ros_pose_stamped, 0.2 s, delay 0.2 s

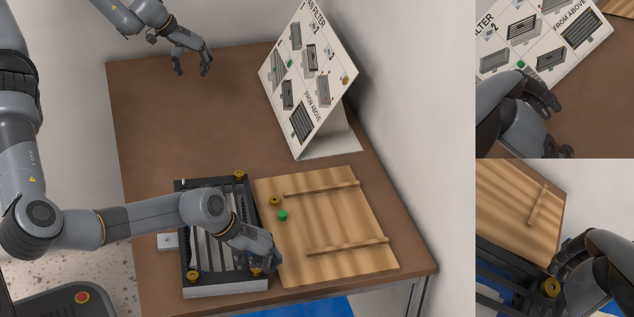R 452 -504 74, -1 0 -100, 91 -42 -1, 34, tips 16 22 123, 26 72 125, 6 72 124, -13 40 64. L 572 131 155, -1 2 -100, -95 33 2, 46, tips 17 -16 124, 26 -78 125, 6 -78 125, -15 -78 121. Base. Camera -22 -1447 1307, 32 68 -66, 90 -43 -1
right_pose: {position: {x: 0.4522, y: -0.5037, z: 0.0737}, orientation: {x: -0.843, y: -0.538, z: 0.004, w: 0.005}}
right_gripper: {position: 0.0338}
right_thumb: {thumb_x: 0.0160, thumb_y: 0.0216, thumb_z: 0.1235}
right_index: {index_x: 0.0258, index_y: 0.0716, index_z: 0.1246}
right_middle: {middle_x: 0.0056, middle_y: 0.0722, middle_z: 0.1241}
right_ring: {ring_x: -0.0132, ring_y: 0.0405, ring_z: 0.0641}
left_pose: {position: {x: 0.5717, y: 0.1306, z: 0.1555}, orientation: {x: -0.581, y: 0.814, z: 0.010, w: 0.001}}
left_gripper: {position: 0.0456}
left_thumb: {thumb_x: 0.0170, thumb_y: -0.0159, thumb_z: 0.1236}
left_index: {index_x: 0.0264, index_y: -0.0779, index_z: 0.1248}
left_middle: {middle_x: 0.0056, middle_y: -0.0781, middle_z: 0.1248}
left_ring: {ring_x: -0.0154, ring_y: -0.0784, ring_z: 0.1207}
base: {forward: 0.0000, left: 0.0000, turn_left: 0.000}

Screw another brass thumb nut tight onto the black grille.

right_pose: {position: {x: 0.4522, y: -0.5055, z: 0.0730}, orientation: {x: -0.701, y: -0.713, z: 0.000, w: 0.005}}
right_gripper: {position: 0.0333}
right_thumb: {thumb_x: 0.0161, thumb_y: 0.0217, thumb_z: 0.1237}
right_index: {index_x: 0.0262, index_y: 0.0720, index_z: 0.1248}
right_middle: {middle_x: 0.0056, middle_y: 0.0727, middle_z: 0.1240}
right_ring: {ring_x: -0.0131, ring_y: 0.0400, ring_z: 0.0668}
left_pose: {position: {x: 0.5722, y: 0.1307, z: 0.1552}, orientation: {x: -0.581, y: 0.814, z: 0.010, w: 0.001}}
left_gripper: {position: 0.0458}
left_thumb: {thumb_x: 0.0169, thumb_y: -0.0150, thumb_z: 0.1238}
left_index: {index_x: 0.0265, index_y: -0.0781, index_z: 0.1248}
left_middle: {middle_x: 0.0056, middle_y: -0.0786, middle_z: 0.1241}
left_ring: {ring_x: -0.0152, ring_y: -0.0786, ring_z: 0.1207}
